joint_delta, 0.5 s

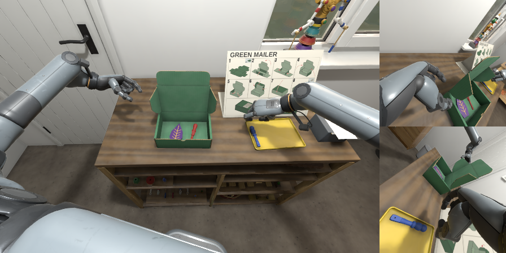R joints 58 57 -65 89 111 -45 -76, 630 -127 876, 32 11 -94, -11 99 8, 14, tips 17 25 107, 26 67 109, 6 44 75, -13 41 66. L joints 13 68 -7 84 119 -65 14, 561 372 956, -17 -84 -52, -97 6 22, 28, tips 17 -15 124, 26 -77 125, 6 -43 75, -13 -41 67. Torso joints 657. Base. Head 15 52. Camera 123 19 1405, 59 16 -79, 26 -97 0

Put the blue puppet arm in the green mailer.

R494484527440532449429499t500500500i501500500m500500500r500500500 L501500500499500499500499t499500500i500500500m500500500r500500500 B500500500
